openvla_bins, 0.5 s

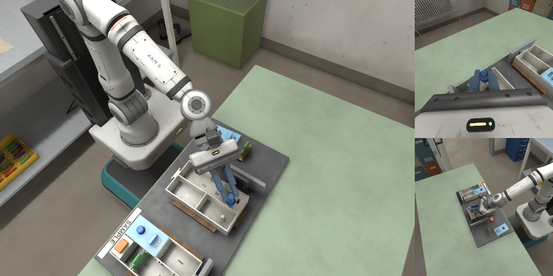R 53 134 623, 36 93 4, -91 37 -20, 16. Camera 722, -4 -55 -83

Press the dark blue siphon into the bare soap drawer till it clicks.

116 149 128 132 142 151 1
